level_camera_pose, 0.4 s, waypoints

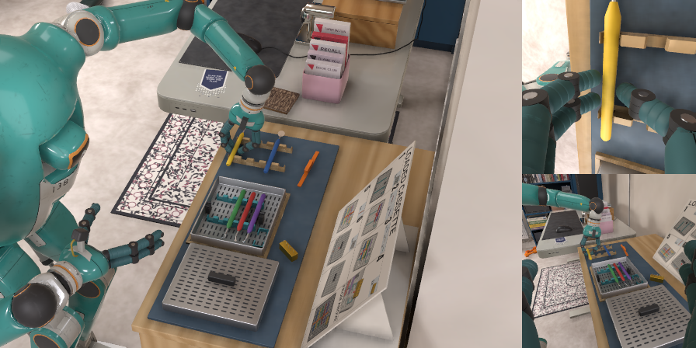R -256 1064 1010, 52 7 85, 85 1 -52, 126, tips 0 -75 146, 12 74 147, -12 74 147. L -67 1337 1546, -27 96 7, 92 28 -26, 13, tips 0 15 145, 12 -15 147, -12 -15 147. Base. Camera 2110, 0 68 73, 100 0 0
R436766502552507585585501448126t500500500i500500500m500500500 L483834637473596507592528474013t500500500i500500500m500500500 B500500500

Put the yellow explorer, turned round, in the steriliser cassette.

R436766502552507585585502447126 L483835637474596507593527474005t500496501i500505500m500505500
